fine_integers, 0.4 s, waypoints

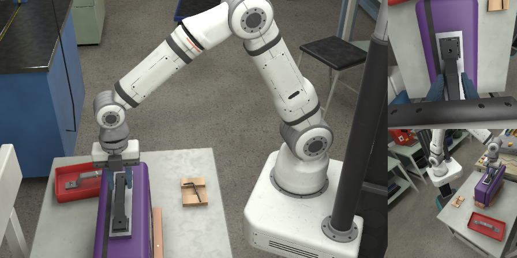R 461 296 984, -1 1 -100, -89 -47 0, 34. Base. Camera -68 1035 1793, 32 -74 -59, -92 -39 -2
46058,29607,98360,-26879,16238,167,3401,0,0,0

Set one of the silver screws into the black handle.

47922,28750,101084,-26900,16265,10,1601,99,0,-5
